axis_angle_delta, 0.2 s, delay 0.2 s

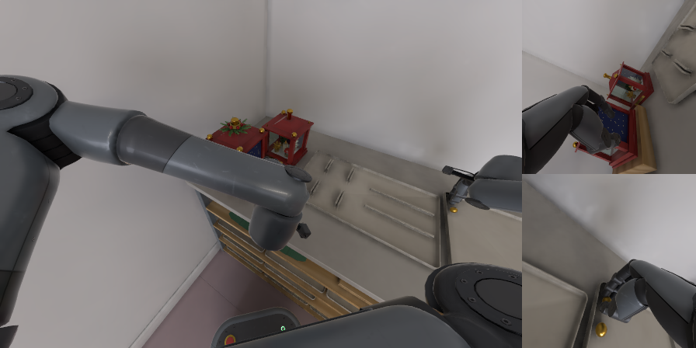R 354 -739 22, -12 -7 -99, 53 -85 0, 9, tips 17 33 124, 24 58 125, 6 60 125, -13 40 64. L 456 -85 146, 61 21 -76, -74 48 -46, 17, tips 17 -23 124, 25 -69 125, 6 -44 75, -13 -40 67. Base. Camera 128 -14 517, 68 -13 -72, -18 -98 0

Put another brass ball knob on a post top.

right position: 0.0 0.0 0.6; rotation: 0.66 0.74 0.13 0.4; gripper: 0.0; thumb: 0.1 0.9 -0.3; index: 0.0 -0.4 -0.2; middle: 0.0 -0.5 -0.2; ring: 0.0 0.0 -0.5
left position: 0.0 -0.1 0.0; rotation: 0.89 0.45 0.06 0.1; gripper: 1.7; thumb: 0.0 0.0 -0.1; index: 0.0 0.0 0.0; middle: 0.0 0.0 0.0; ring: 0.0 0.1 0.0
base: 0.0 0.0 0.0
